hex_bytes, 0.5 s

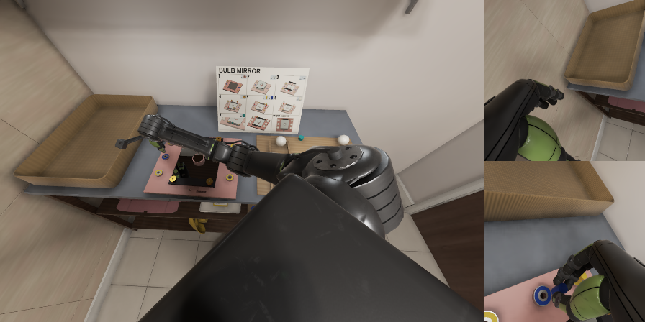R -344 541 441, 0 100 0, -58 0 82, 6, tips 15 36 124, 23 57 125, 6 58 125, -10 43 56, -22 42 51. L -486 169 39, 0 100 0, 69 0 -72, 96, tips 15 12 123, 21 -106 124, 4 -106 125, -13 -107 122, -28 -104 102. Base. Head -44 55. Camera 619, 0 82 57, 100 0 0

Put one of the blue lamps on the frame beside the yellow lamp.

7E97EF801800800800FFF800800800800800800800800800800800800800800800800800800800800800000800800800800800800800800800800800800800800800800800800800800
